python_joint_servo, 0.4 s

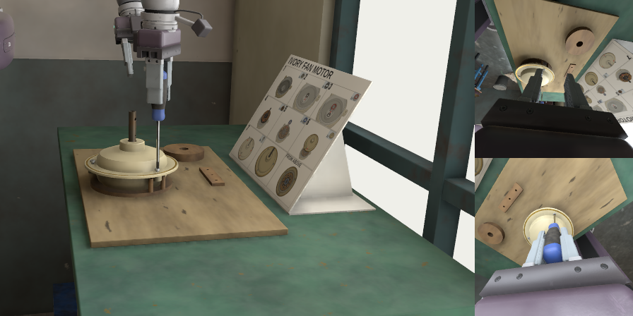R joints -20 21 35 96 0 28 -128, 406 -60 1024, 0 0 -100, -53 -85 0, 27. L joints 23 4 73 65 35 50 -139, 418 233 1029, 8 -44 -89, 100 0 9, 42. Torso joints 837. Base. Camera 199 -1208 1238, 29 92 -27, 96 -29 6
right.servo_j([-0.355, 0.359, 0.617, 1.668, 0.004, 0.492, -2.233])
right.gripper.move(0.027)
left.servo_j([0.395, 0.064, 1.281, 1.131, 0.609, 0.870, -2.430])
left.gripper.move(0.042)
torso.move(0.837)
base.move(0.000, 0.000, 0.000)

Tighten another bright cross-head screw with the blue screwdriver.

right.servo_j([-0.348, 0.375, 0.616, 1.657, 0.015, 0.489, -1.597])
right.gripper.move(0.000)
left.servo_j([0.395, 0.066, 1.280, 1.129, 0.608, 0.870, -2.428])
